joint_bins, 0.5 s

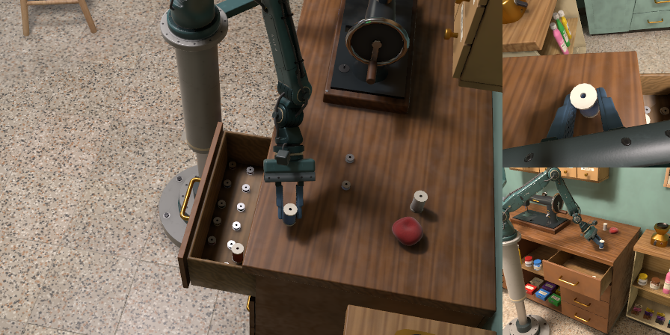R joints -2 53 109 27 -22 35, 572 -99 831, 63 -39 -67, -52 -85 1, 30. Camera 1182 -608 2087, -49 33 -81, 55 83 0

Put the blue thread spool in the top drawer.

127 128 195 168 91 198 1
